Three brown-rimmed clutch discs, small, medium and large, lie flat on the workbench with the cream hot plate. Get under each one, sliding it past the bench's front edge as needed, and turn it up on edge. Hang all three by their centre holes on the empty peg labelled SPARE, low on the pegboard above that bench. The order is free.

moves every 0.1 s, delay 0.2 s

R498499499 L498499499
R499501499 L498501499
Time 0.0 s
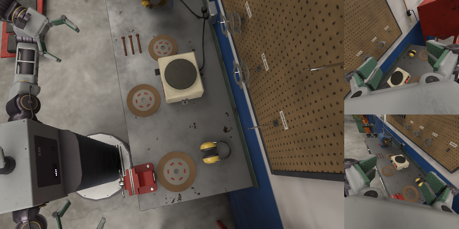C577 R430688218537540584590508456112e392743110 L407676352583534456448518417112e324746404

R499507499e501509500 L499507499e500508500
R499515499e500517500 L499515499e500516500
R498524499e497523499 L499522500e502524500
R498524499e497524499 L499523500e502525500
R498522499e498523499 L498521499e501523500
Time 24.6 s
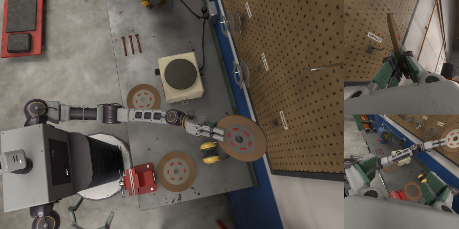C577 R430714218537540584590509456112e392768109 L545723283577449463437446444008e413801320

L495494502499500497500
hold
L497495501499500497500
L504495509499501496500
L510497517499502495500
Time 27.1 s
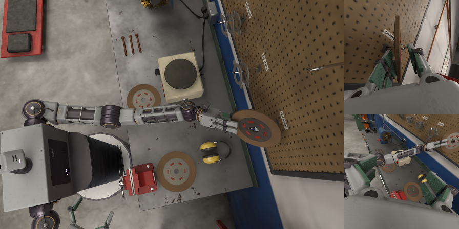C577 R430714218537540584590508456112e392768109 L562729294579449465439444443044e418782312

L498501503500499501500
L502505509499497503500
L505510516499495505500
L506513520499493506500
L506517521499493507500
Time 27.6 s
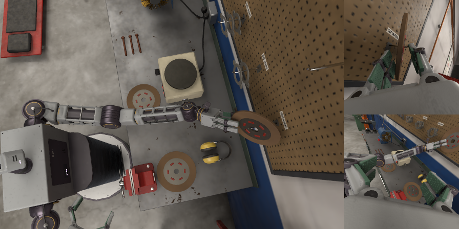C577 R430714218537540584590508456112e392768109 L564732297582452469444441442044e418782313

L505519523498494507500
L501520526498494506500
L494522527499494506500
L488522526500495505500
L485516519500498504500
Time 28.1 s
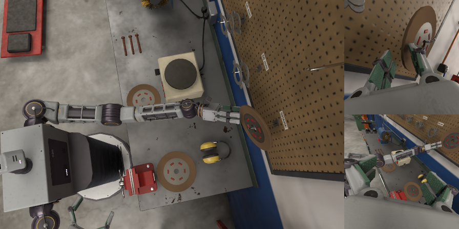C577 R430714218537540584590508456112e392768109 L568742308590461479457434438044e417786316

L484508511501501503500
L483505506502503502500e491508533
L483507505502504502500
L483506505502505503500
L482507507503505503500
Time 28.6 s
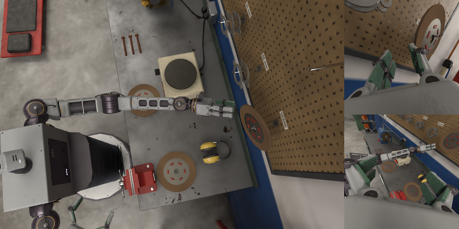C577 R430714218537540584590508456112e391768109 L561751315592468479462433436044e411798338

L474510508505509505500
L467514508507514507500
L463514510508516507500
L463514509508516506500
L463513509509516506500
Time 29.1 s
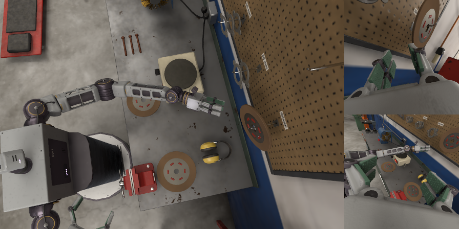C577 R430714218537540584590508456112e391768109 L547759319589480459457436437044e401801358

L463514509509516507500
L462516511509516507500e484504518
L459518513510515507500e483503519
L456520514511513508500
L453520514511511509500
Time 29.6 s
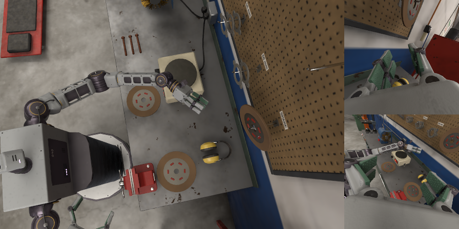C577 R430714218537540584590508456112e391768109 L527770325576501435448440439044e389804372

L452521515512509509500
L452522515512506508500
L453522515512503508500
L453523515513501508500
L453523515513498508500
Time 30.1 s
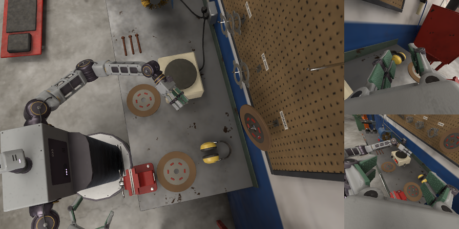C577 R430714218537540584590508456112e391768109 L505782332566525429450445433044e375802384

L454524515513496508500
L455526515513496508500
L457529514513496509500
L460532513512494510500
L462535513512493510500
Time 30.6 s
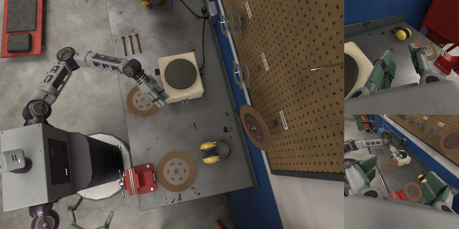C577 R430714218537540584590508456112e392768109 L481797340564551443463456418044e351793398

L465538512512493510500
L467540511511493511500
L469542510511492511500
L472540509510492511500
L477533507508493509500
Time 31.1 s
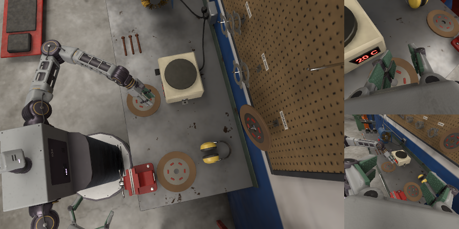C577 R430714218537541584590508456112e392768109 L460821347558575468485471405044e333782403

L483523506506495506500
L490512502
L496502500501499501500
hold
hold
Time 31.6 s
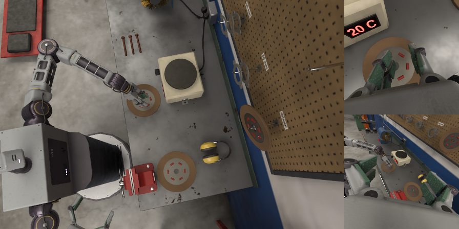C577 R430714218537541584590508456112e392768109 L453833349553582479495479402044e331781403

L499509500
L498521500
L498526500500501500500
L498524500
L498519500
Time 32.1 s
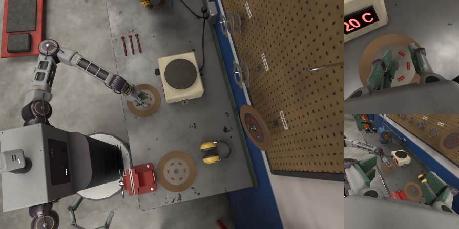C577 R430714218537541584590508456112e392768109 L452841349552583479495479402044e331783403

L496514499
L489506495
L479503489
L471504485
L466503483
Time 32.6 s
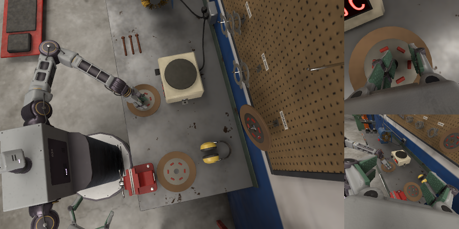C577 R430714218537541584590508456112e392768109 L450846348553582480494480402044e330784403

L464503483
L466503483
L469503484
L472502486
L480493490495498501500
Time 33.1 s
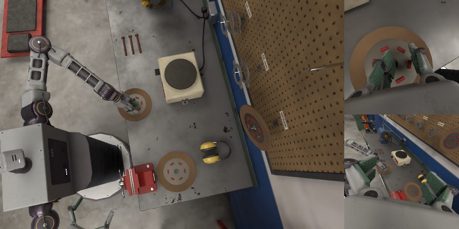C577 R430714218537540584590508456112e392768109 L435846341554582480494480402044e322774404

L488484495491496499500
L492483499488494497500
L493489502486492496500
L493494502484492495500
L493496503484492494500
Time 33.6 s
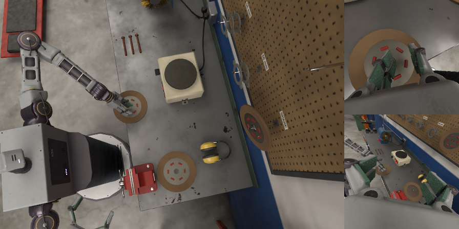C577 R430714218537540584590508456112e392768109 L427841338558576472501464407044e314759402

L492497503485492494500
L492498502485493494500
L493498502488494495500
L494499502491495497500
L495499501492496497500
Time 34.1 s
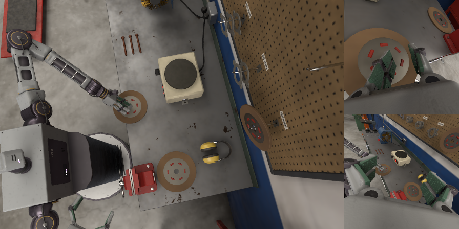C577 R430714218537541584590508456112e392768109 L424840339570560462508440421044e306753399

L495499501492496497500
L495498502492496497500
L494499502492496497500
L494499502492496497500
L492498502491495497500
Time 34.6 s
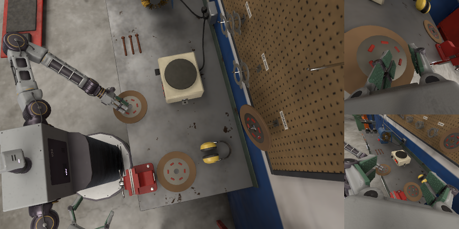C577 R430714218537541584590508456112e392768109 L422840341576551459510429431044e300756398

L489498504488494496500
L484498506486493494500
L477499510485492494500
L473498512485492494500
L470498513485492495500
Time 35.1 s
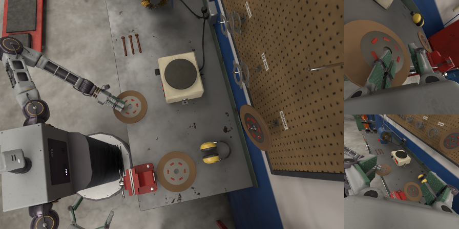C577 R430714218537541584590508456112e392768109 L416839343584535459511414449044e291761394

L470499513484493495500
L470499513484493494500
L471503513485492494500
L475511512485492494500
L482520508486493495500e523514516
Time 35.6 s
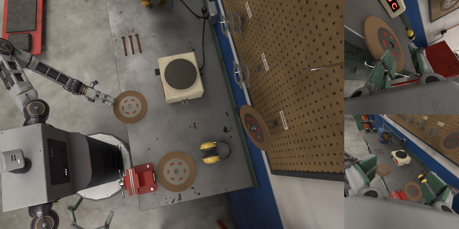C577 R430714218537541584590508456112e392768109 L398840351593513466506402481044e283755389

L494527503489495496500e536522523
L503531499492497497500e541529523
L513525496495498498500e539527518
L523511492e532519513
L528502490e526513509
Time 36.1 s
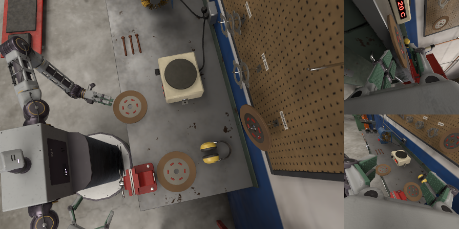C577 R430714218537541584590508456112e391768109 L395852354596500473500400499044e296764397

L527499491
L519499494
L508498497
hold
hold
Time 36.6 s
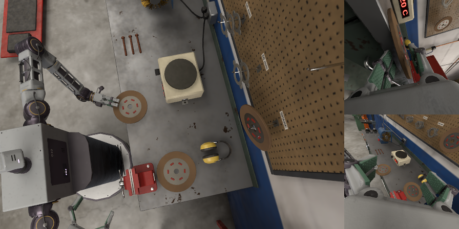C577 R430714218537541584590508456112e391768109 L408854350596500473500400500044e309771402

hold
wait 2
L499500500
L499500501
hold
hold
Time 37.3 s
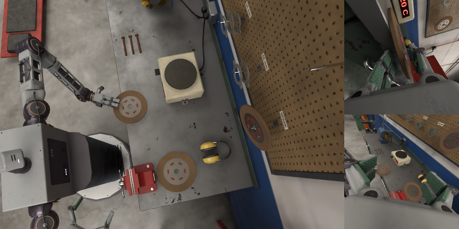C577 R430714218537541584590508456112e391768109 L408854350596500473500400500044e309771402

hold
L499498499500500500460
L499498499500500500460
L500499500500500500460
L500499500500500500471
hold
